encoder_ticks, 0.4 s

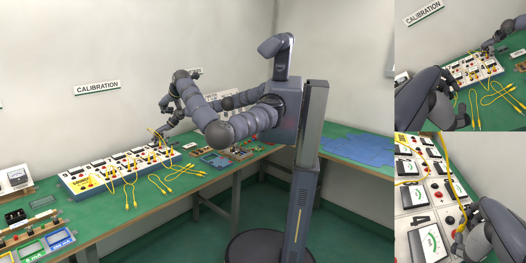R joints 63 20 -71 57 65 -40 25, 709 -59 62, -3 31 -95, 96 26 5, 7, tips 18 31 107, 18 59 108, 6 45 63, -10 43 56, -22 42 51. L joints 92 71 -66 116 97 -75 29, 472 243 370, -8 -20 -98, -92 38 0, 14, tips 17 -27 107, 17 -67 107, 6 -43 74, -10 -40 66, -21 -39 60. Torso joints 719. Base. Camera -8 1333 776, 30 -88 -37, -95 -32 0
2765,2274,1237,2699,2791,1590,2327,7,18,31,107,18,59,108,6,45,63,-10,43,56,-22,42,51,3097,2859,1302,3373,3150,1194,2382,14,17,-27,107,17,-67,107,6,-43,74,-10,-40,66,-21,-39,60,719,0,0,2048

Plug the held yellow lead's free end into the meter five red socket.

2775,2272,1233,2701,2785,1573,2335,7,18,32,107,17,63,108,6,44,69,-10,42,60,-22,41,54,3096,2859,1302,3373,3150,1194,2381,13,17,-27,107,17,-67,107,7,-43,74,-10,-40,66,-21,-39,60,719,0,0,2048
